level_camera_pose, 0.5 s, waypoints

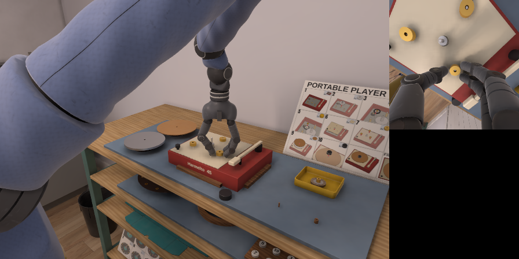R 70 418 816, 0 100 0, 100 0 -8, 26, tips 0 -25 177, 15 23 178, -15 24 178. Base. Camera 506, -1 39 92, 100 3 0
R518605454500600500600500492026t500500500i500500500m500500500 B500500500

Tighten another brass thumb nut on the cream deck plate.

R518605454499600500599501512025i500499500
